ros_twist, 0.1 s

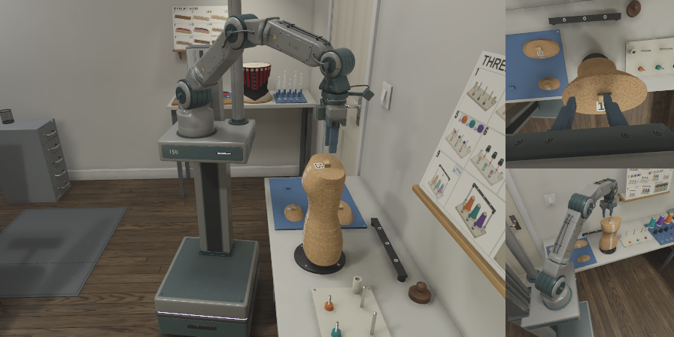R 468 500 359, 0 0 -100, 99 13 0, 44. Base. Camera 1455 407 740, -90 -12 -42, -12 99 -2

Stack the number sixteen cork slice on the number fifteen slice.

twist: {linear: {x: -0.217, y: 0.070, z: -0.027}, angular: {x: 0.00, y: 0.00, z: 0.00}}
gripper: {position: 0.044}
cmd_vel: {linear: {x: 0.000, y: 0.000}, angular: {z: 0.00}}
